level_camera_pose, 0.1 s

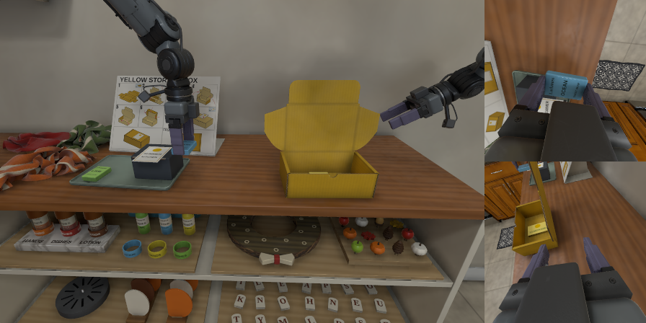R 446 217 778, -84 53 13, 14 -1 99, 70. L -162 254 676, -1 100 1, -13 0 -99, 75. Base. Camera 383, 0 41 91, 100 1 0
R612554444416553513514499599070 L460564419499600501487500401075 B500500500

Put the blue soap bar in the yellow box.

R611554444 L475564416499600501488500401073
